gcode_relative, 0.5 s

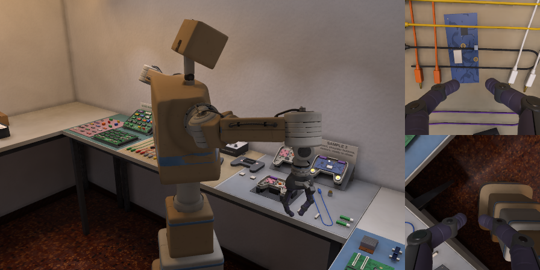R 322 -315 141, 0 0 -100, -100 2 0, 15, tips 0 -16 146, 0 16 147. L 71 528 71, 0 0 -100, 71 70 0, 34, tips 0 25 146, 0 -25 147. Base. Camera -173 -1243 793, 17 92 -35, 98 -19 0

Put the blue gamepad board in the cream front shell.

T1 G91 G1 X0.2 Y-0.1 Z-0.1 A0.0 B0.0 C0.0 S15.0
T2 G91 G1 X-30.9 Y5.3 Z-21.0 A0.0 B0.0 C0.0 S33.7
